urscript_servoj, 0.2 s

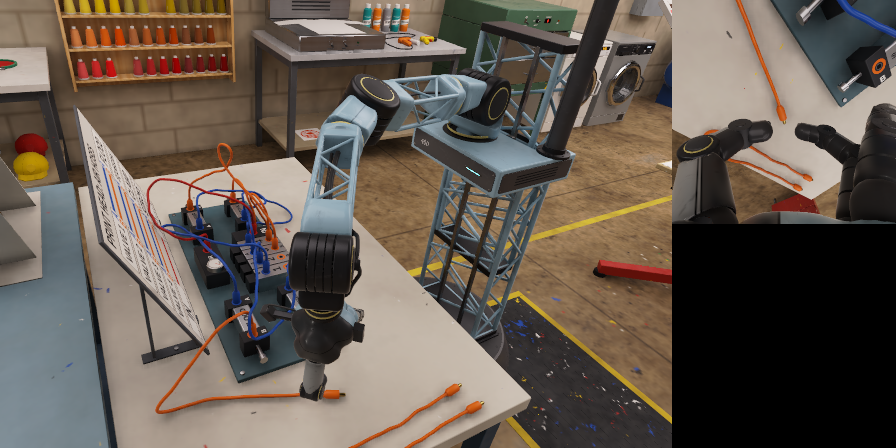R joints -11 81 69 48 114 -90 11, 799 461 81, -15 -11 -98, -70 -69 18, 26, tips 0 -26 157, 30 117 164, 0 24 160, -30 125 157. Torso joints 560. Base. Camera 1107 930 746, -46 -71 -54, -87 49 8
servoj([-0.1966, 1.4188, 1.1985, 0.8354, 1.9931, -1.5752, 0.1941])
rq_move(211)
set_thumb([0.000, -0.026, 0.157])
set_index([0.030, 0.117, 0.164])
set_middle([0.000, 0.024, 0.160])
set_ring([-0.030, 0.125, 0.157])
set_torso([0.560])
set_base([0.000, 0.000, 0.0000])

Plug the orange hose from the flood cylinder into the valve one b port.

servoj([-0.2080, 1.4696, 1.2234, 0.7674, 1.9877, -1.5796, -0.0856])
rq_move(210)
set_index([0.030, 0.120, 0.160])
set_ring([-0.030, 0.125, 0.156])
set_base([0.000, 0.000, 0.0004])
